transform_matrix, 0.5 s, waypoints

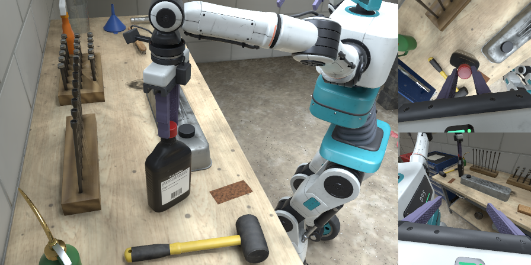R 295 -85 1224, 8 88 -48, 97 -17 -17, 128. L 324 678 1141, 0 0 -100, 20 -98 0, 38. Camera -52 1212 1623, 39 -69 -61, -86 -51 4
right matrix: 0.229 0.971 0.075 0.295 0.450 -0.174 0.876 -0.085 0.864 -0.166 -0.476 1.224; gripper: 0.128
left matrix: 0.980 0.197 0.000 0.324 0.197 -0.980 0.001 0.678 0.000 -0.001 -1.000 1.141; gripper: 0.038

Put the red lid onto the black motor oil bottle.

right matrix: 0.229 0.971 0.076 0.295 0.450 -0.174 0.876 -0.085 0.863 -0.166 -0.476 1.224
left matrix: 0.981 0.196 -0.002 0.324 0.196 -0.981 0.000 0.678 -0.002 0.000 -1.000 1.133; gripper: 0.001
